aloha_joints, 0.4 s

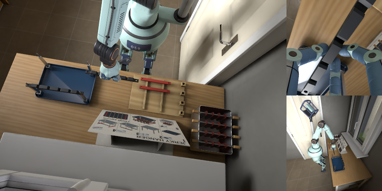R joints 18 18 131 5 26 -22, 337 -108 156, 0 1 -100, 100 0 0, 17, tips 0 -19 146, 12 9 145, -12 9 144. Torso joints 307. Base. Camera 689 14 993, -32 6 -95, -14 99 10
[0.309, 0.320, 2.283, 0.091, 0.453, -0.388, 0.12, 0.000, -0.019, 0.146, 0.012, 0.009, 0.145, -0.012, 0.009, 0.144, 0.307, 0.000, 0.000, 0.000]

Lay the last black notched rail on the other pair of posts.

[0.541, 0.291, 2.183, 0.090, 0.593, -0.611, 0.02, 0.000, -0.013, 0.144, 0.010, 0.005, 0.143, -0.010, 0.006, 0.142, 0.307, 0.000, 0.000, 0.000]
